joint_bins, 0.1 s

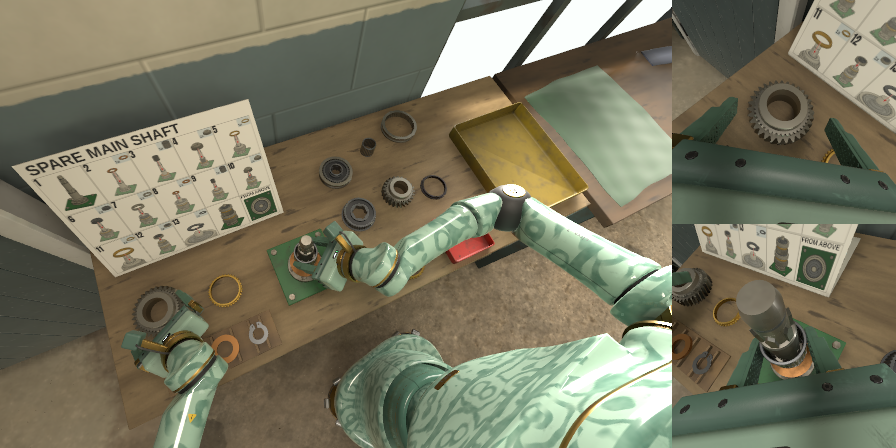R joints 72 10 -84 100 47 -84 -93, 527 97 118, 63 36 -68, 50 -86 1, 51. L joints 58 66 -71 105 37 -67 -81, 580 417 78, 71 26 -65, 34 -94 0, 110. Torso joints 289. Base. Camera 369 205 783, 25 -28 -93, -56 -82 10

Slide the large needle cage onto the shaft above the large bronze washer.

127 128 127 127 126 130 128 95 128 128 128 128 128 128 128 255 128 128 128 128
